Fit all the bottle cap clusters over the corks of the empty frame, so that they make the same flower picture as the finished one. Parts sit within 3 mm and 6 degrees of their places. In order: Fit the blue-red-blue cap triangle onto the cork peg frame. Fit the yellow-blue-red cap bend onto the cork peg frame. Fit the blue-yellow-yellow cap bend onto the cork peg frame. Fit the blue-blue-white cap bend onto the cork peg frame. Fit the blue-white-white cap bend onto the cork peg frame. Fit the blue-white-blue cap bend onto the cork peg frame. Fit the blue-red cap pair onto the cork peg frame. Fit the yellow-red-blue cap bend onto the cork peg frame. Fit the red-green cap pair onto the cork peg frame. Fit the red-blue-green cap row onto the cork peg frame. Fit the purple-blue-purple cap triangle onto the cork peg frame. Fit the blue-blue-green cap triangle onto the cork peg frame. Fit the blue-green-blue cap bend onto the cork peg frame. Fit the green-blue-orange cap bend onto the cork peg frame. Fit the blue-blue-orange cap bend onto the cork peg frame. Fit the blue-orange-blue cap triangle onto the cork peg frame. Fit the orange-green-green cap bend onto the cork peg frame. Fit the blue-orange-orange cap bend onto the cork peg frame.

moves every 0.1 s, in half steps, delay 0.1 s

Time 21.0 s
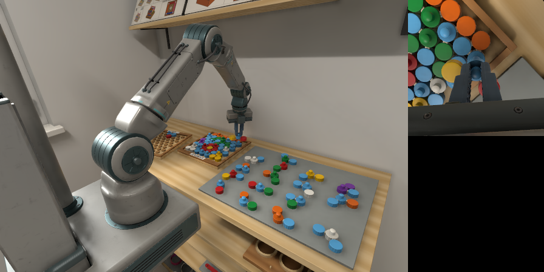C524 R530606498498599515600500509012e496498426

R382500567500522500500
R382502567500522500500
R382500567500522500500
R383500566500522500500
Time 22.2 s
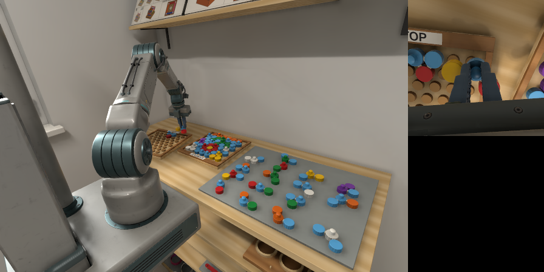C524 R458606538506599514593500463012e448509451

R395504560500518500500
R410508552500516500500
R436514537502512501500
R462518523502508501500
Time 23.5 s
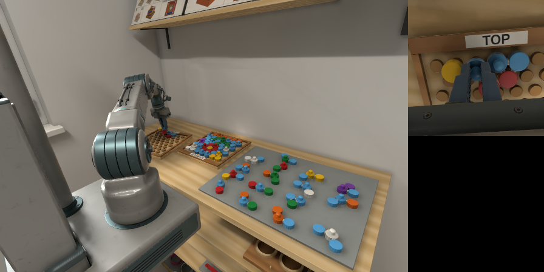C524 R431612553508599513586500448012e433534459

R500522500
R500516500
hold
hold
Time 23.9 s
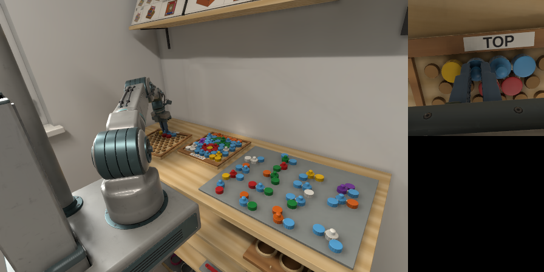C524 R431617553508599513586500448012e433537460

hold
R500500500500500500510
R500500500500500500508
hold
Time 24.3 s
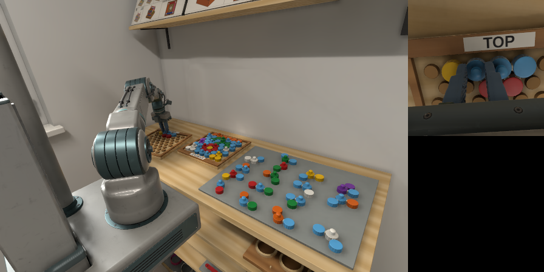C524 R431617553508599513586500448022e433537460

hold
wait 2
R501474498
R507450495500502500500
R528448477500508500500
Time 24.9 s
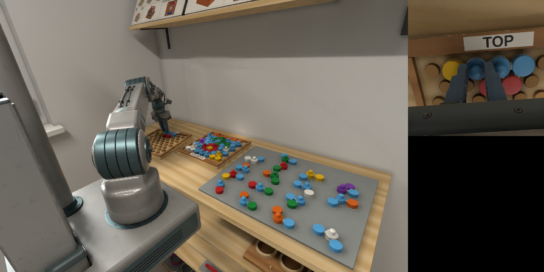C524 R431615553508599513586500448020e433536460

R556474453499516502512
R583492431499524504500
R597498418499528507500
R605498411498530506500
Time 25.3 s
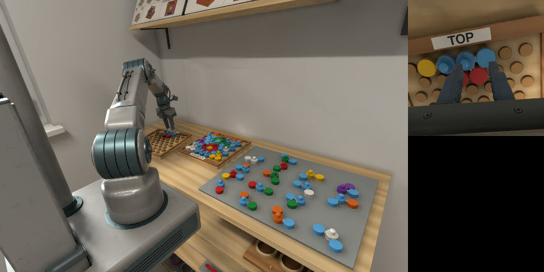C524 R443610543508599512579502438032e437520456

R608498411498530506500
R608500411498532506500
R608500411496532505500
R607500410496530502500
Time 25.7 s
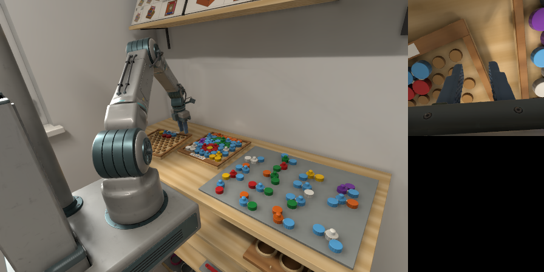C524 R465610525505599510563504423032e447504448

R605500411496530502500
R608498411496530502500
R610498412494532500500
R608500411496532499500
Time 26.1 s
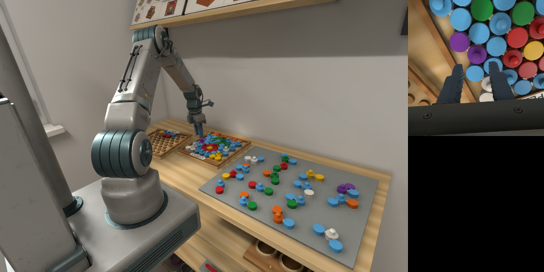C524 R487609508506600506546503411032e457496442

R605500411496532499500
R608500411496530499500
R608500414496530499500
R608500414496530499500
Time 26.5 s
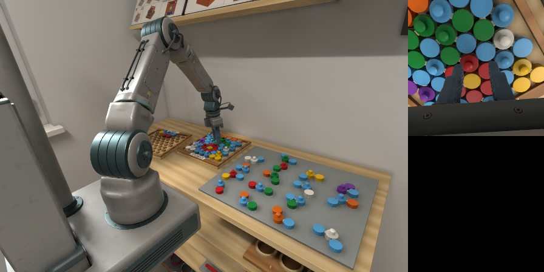C524 R509610490507600502525500403032e466492436

R607500413496530499500
R608498411496530499500
R608500411496532499500
R608500411497532497500
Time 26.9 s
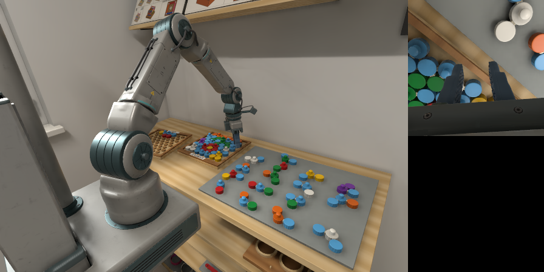C524 R530609472508600498504498400032e477491432

R608500414497532497500
R608500414498530496500
R607500413498530496500
R608500411500530494500
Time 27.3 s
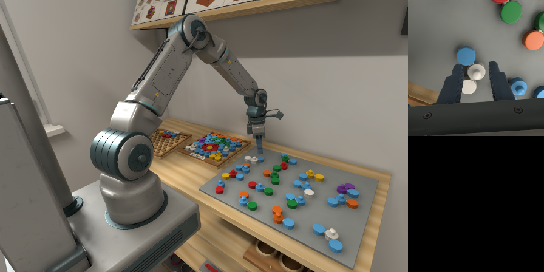C524 R552610455509599495482496402032e488493427

R610500412500530494500
R610500412501530493500
R607500415502530494500
R596506422502528494500
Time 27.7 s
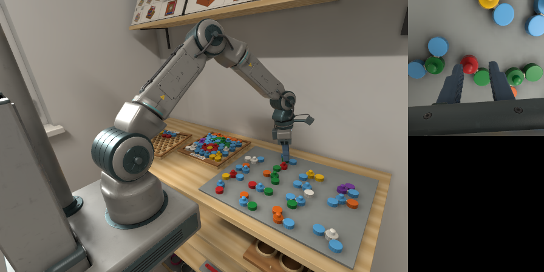C524 R574609437511599493462497408032e500498422

R586512431501524496500
R559522453501516496500
R535524472501510496500
R515518489
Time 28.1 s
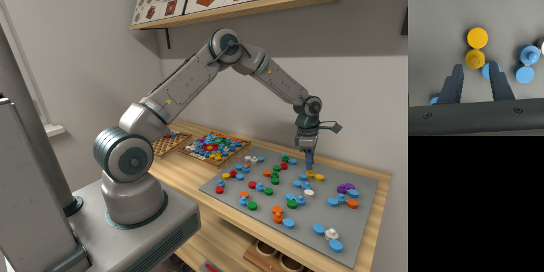C524 R590613425512599492448500414032e510505417

hold
hold
hold
hold
hold
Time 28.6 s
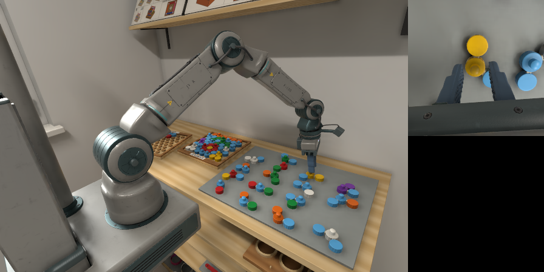C524 R591614425513599492447500415032e512507417

R499516502
R499530504
R499528504
R500512503500500500468
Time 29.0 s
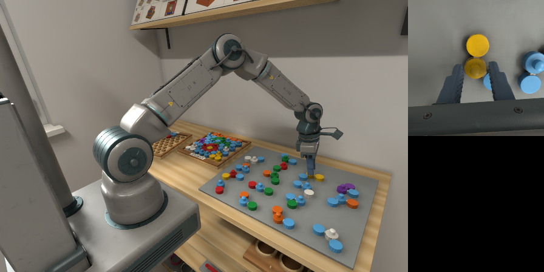C524 R591618425513599492448500415032e513508417

R498504499
R500504500
hold
R500500500
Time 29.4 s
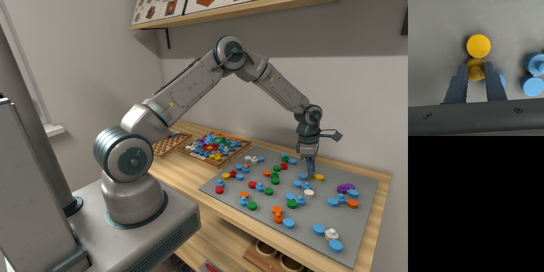C524 R591619425513599492448500415013e513509418

hold
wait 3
R499472502
R492446506500498500500
R468436525500488500500
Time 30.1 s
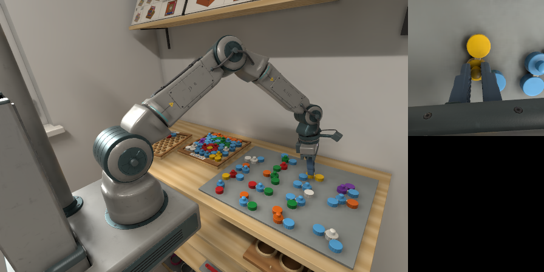C524 R591618425513599492448500415012e513509418

R440450546500476500500
R413468568500466500500e434446522
R398482579500462500500
R390492582499460502500
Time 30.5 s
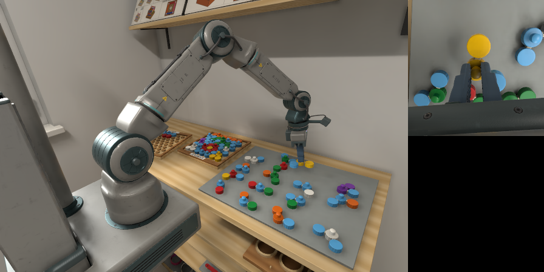C524 R580607433515599494460501408012e503498419

R390498582499458502500
R391500581500458500500
R393500582500458500500
R393498582500460500500
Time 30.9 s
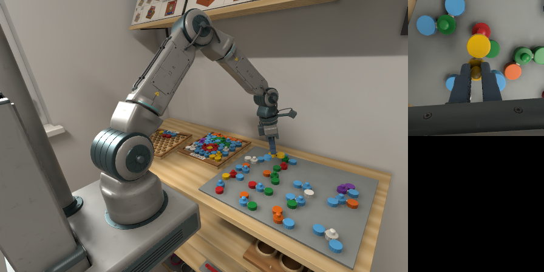C524 R558606449516599498488500401012e489490423

R391500583500460500500
R391500583500458500500
R390500582500458503500
R391500581500458503500
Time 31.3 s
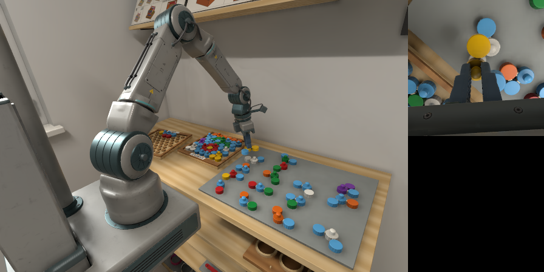C524 R536606466516599502517500401012e478487426

R391500581502460501500
R390500582500458500500
R391498581500458500500
R391500581500458500500
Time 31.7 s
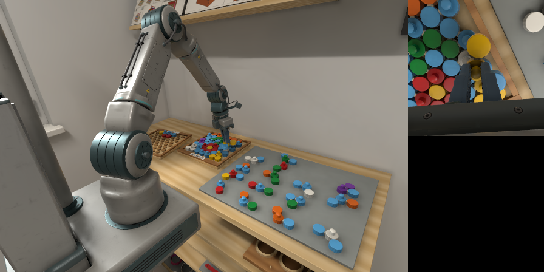C524 R514606482514599507544500410012e468486430

R391500581502460501500
R391500583502460501500
R391500583502460501500
R391500581500458500500
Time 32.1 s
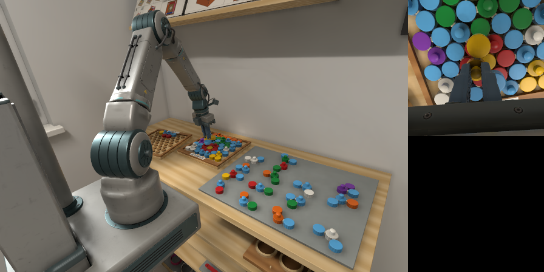C524 R492606499511599510568500426012e460488434

R388500581500458500500
R388500581500458500500
R391500581502460501500
R391500581502460501500
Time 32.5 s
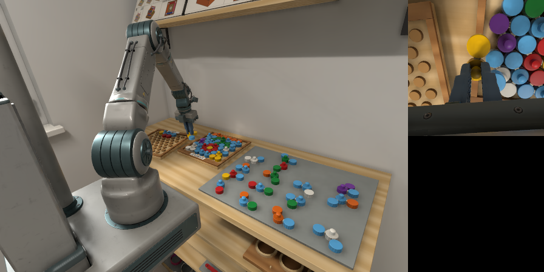C524 R469606515508599513586500449012e452493440

R391500581502458501500
R390500582502458501500
R391500581502458501500
R391500581500460500500
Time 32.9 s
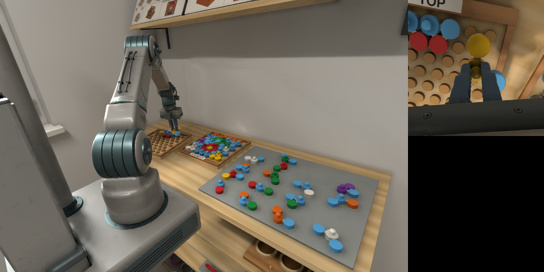C524 R447606531504599515597500476012e446503447

R394502580501460498500
R402506574503464500500
R416508565502468501500
R442512545502478501500
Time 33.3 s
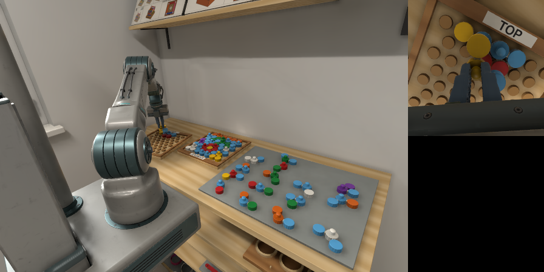C524 R425607546500599515600500503012e438519456

R464518527502486501500
R484512513
hold
hold
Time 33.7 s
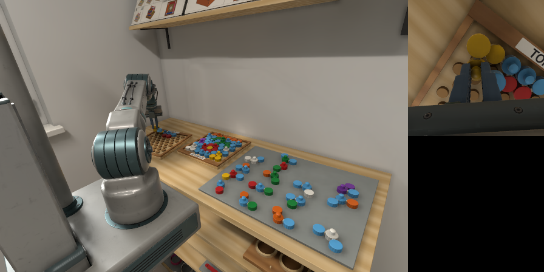C524 R416610553498599515599500515012e434533459

hold
hold
hold
R503514500500498500500
R503528500
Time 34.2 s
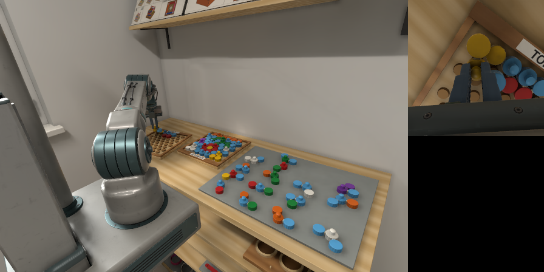C524 R416610553497599515599500515012e433533459

R501534498
R500528500
R498522499
R500516500
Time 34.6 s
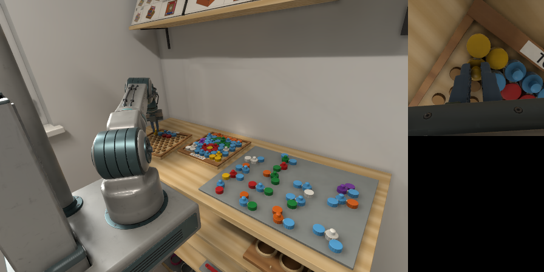C524 R417616553497599515599500516012e434536460

R500508500
hold
hold
R500502500500500500510
R500502500500500500508
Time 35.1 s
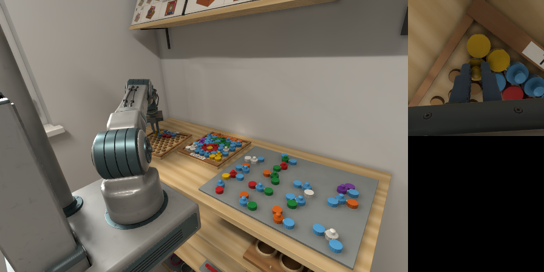C524 R416617553497599515599500516012e433538460

R500500500
hold
hold
hold
R501472498
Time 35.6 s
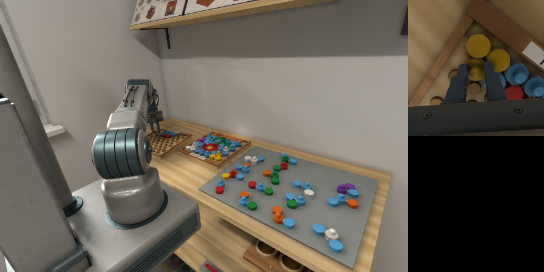C524 R416618553498599515599500516020e433538460

R507450495500502500500
R528448477499510502500
R553476451497518503512
R580490426497524503500
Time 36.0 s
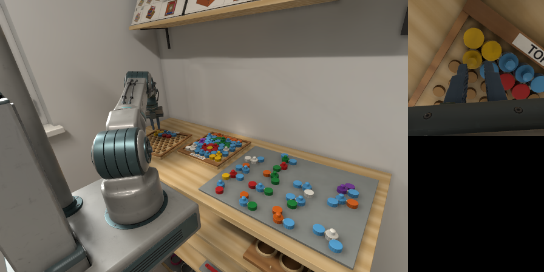C524 R420610550498599515599501511020e435530459

R595496411495530503500
R601496404495532503500
R602500406495532503500
R603500404495532503500
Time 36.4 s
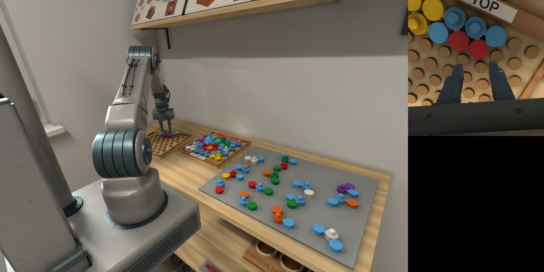C524 R439609533498599513600503491032e445509451

R603500404495534503500
R602500406495534503500
R601500404493532502500
R603500404493532502500
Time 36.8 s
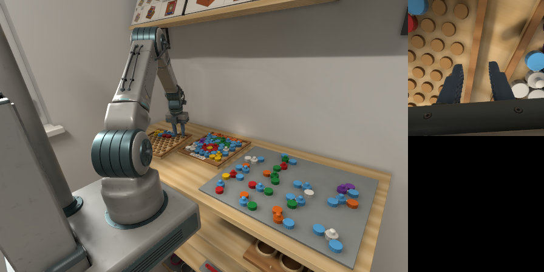C524 R460610514498599511595505468032e454496442

R602500406495532503500
R602500406495532503500
R604500407496532502500
R604500407494534500500
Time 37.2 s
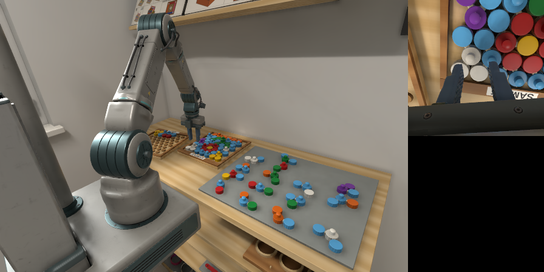C524 R481610495498600508585505447032e464488434

R601500407494534500500
R601500407494532500500
R604500407496532502500
R604498407496534502500
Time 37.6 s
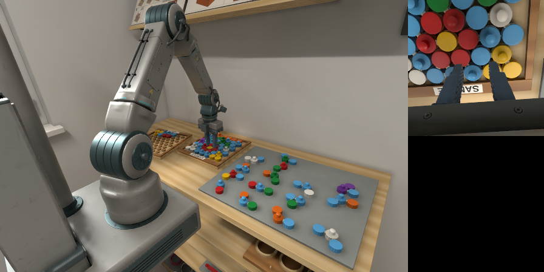C524 R501610477499600505571504429032e473484426

R604500407494534500500
R601500407496532499500
R601500407496532499500
R604500407496534499500
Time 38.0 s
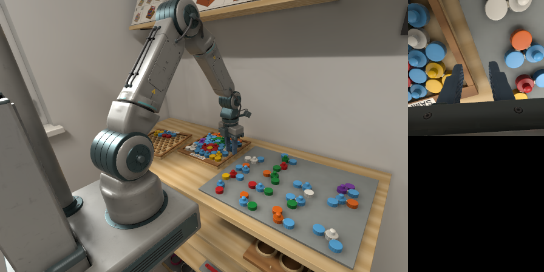C524 R522610458500600502552502415032e483483419

R604500407494534500500
R604500407497532500500
R604500407498532499500e548514472
R602500409500532500500e548518472
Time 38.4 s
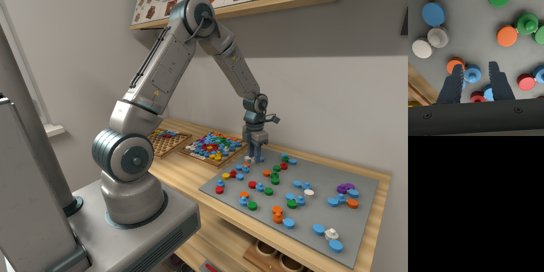C524 R543610440500600500531500405032e492484412

R602500409500534500500e550522469
R604502407500534500500e554526465
R602502409498532499500e554528465
R592506418498530499500e553532469
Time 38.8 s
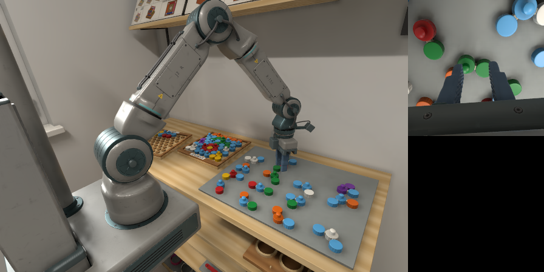C524 R564610421499600500508500400032e503488406

R580512429500526500500e549534474
R557520449501518498500
R535526469501510498500
R513518488
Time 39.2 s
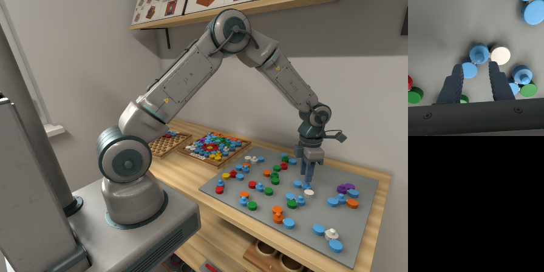C524 R579613408500600500492500400032e513495401

R504506498498502499500
R500500500
hold
hold
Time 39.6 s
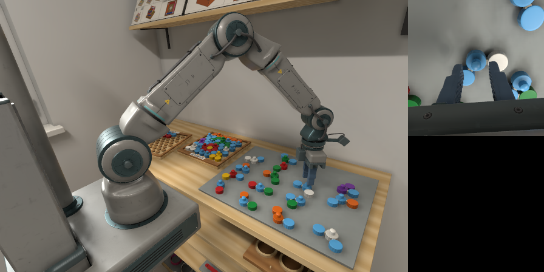C524 R580614407500600500491500400032e515497400

R500518500
R500532500
R500530500
R500514500500500500468
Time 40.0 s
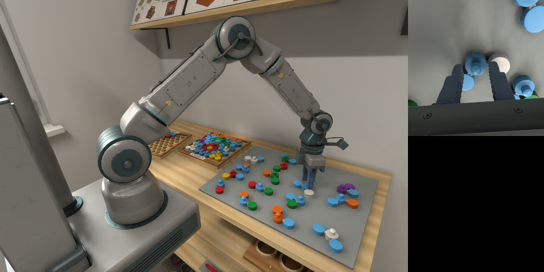C524 R580618408500600500491500400032e516499401

R498504499
hold
R500502500
hold
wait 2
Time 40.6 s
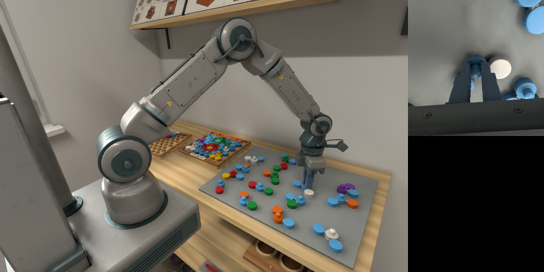C524 R580619407500600500491500400012e517500401

hold
R499474502
R492448506500496500500
R471434528500486500500
R444446552500472500500
R422466578500462500500
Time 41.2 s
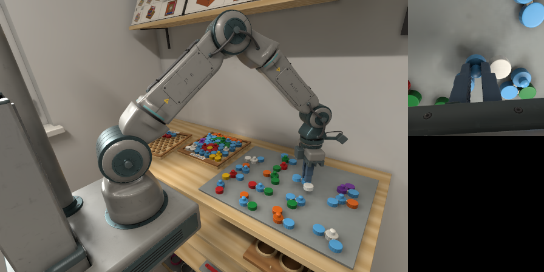C524 R577611409500600500495500400012e512494401

R409482588500456500500
R404494594500452503500
R404498594502452501500
R402500595500452500500
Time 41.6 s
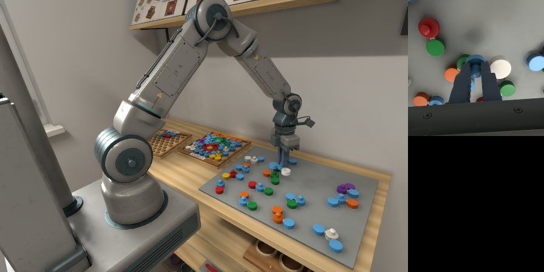C524 R560607426500600500524500403012e501486405

R401500594500452500500
R402498592500452500500
R403500591502454501500
R402500592502454501500
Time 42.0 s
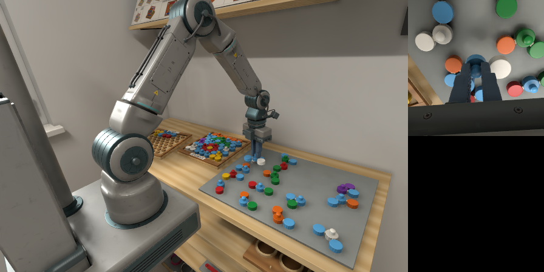C524 R540607445500600500555500416012e491483411

R402500595500452500500
R402498595500452500500
R405500592500452500500
R405500592502452501500
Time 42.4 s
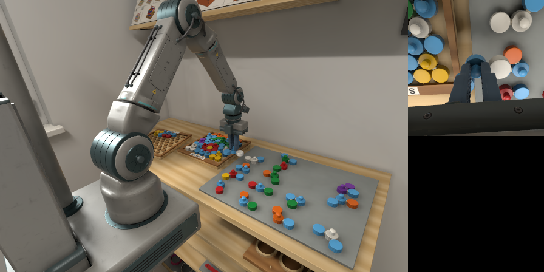C524 R520607463500600500579500439012e483483418

R402500592502454501500
R404500594500454500500
R404500594500452500500
R404500594500452500500
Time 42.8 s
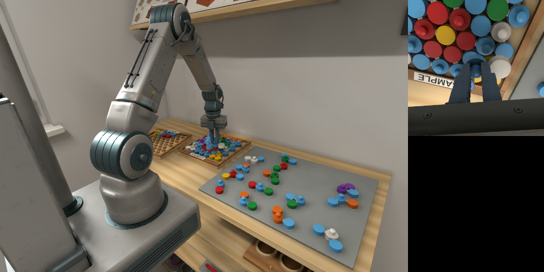C524 R501607482500600500594500467012e476485426

R402500592502454501500
R402500592502452501500
R404500594502452501500
R405500592500452500500
